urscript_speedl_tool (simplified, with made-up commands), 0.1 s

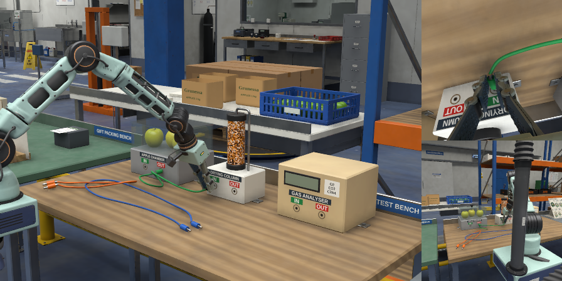R -11 600 1925, 33 87 36, -73 0 68, 14. Base. Camera 651, 0 22 97, 100 0 0

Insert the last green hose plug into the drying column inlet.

speedl(in_tool([-0.046, 0.006, 0.020, 0.00, 0.00, 0.00]), a=5)
rq_move(254)
set_base([0.000, 0.000, 0.00])
